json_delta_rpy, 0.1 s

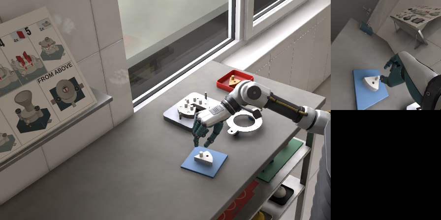R 505 -143 81, 32 27 -91, 70 58 42, 12, tips 15 28 124, 15 66 125, 7 43 74, -10 41 66, -22 39 60. Base. Camera 272 897 972, 26 -78 -57, -96 -26 -8

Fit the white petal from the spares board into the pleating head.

{"arm": {"position": {"x": 0.0, "y": -0.2, "z": -1.6}}}
